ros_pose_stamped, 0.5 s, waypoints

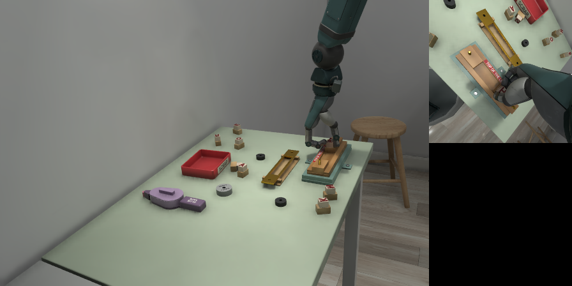R 347 -240 51, -57 -1 -82, 82 -4 -57, 10, tips 16 45 122, 23 69 98, 5 72 104. Base. Camera 313 731 473, 33 -86 -39, -94 -32 -10
pose: {position: {x: 0.3469, y: -0.2401, z: 0.0515}, orientation: {x: -0.686, y: -0.664, z: 0.219, w: 0.201}}
gripper: {position: 0.0098}
thumb: {thumb_x: 0.0157, thumb_y: 0.0455, thumb_z: 0.1224}
index: {index_x: 0.0227, index_y: 0.0686, index_z: 0.0979}
middle: {middle_x: 0.0047, middle_y: 0.0719, middle_z: 0.1039}
base: {forward: 0.0000, left: 0.0000, turn_left: 0.000}

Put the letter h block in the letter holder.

pose: {position: {x: 0.3471, y: -0.2403, z: 0.0507}, orientation: {x: -0.686, y: -0.664, z: 0.219, w: 0.201}}
gripper: {position: 0.0297}
thumb: {thumb_x: 0.0188, thumb_y: 0.0246, thumb_z: 0.1245}
index: {index_x: 0.0226, index_y: 0.0695, index_z: 0.0983}
middle: {middle_x: 0.0048, middle_y: 0.0720, middle_z: 0.1039}
base: {forward: -0.0001, left: 0.0000, turn_left: 0.000}
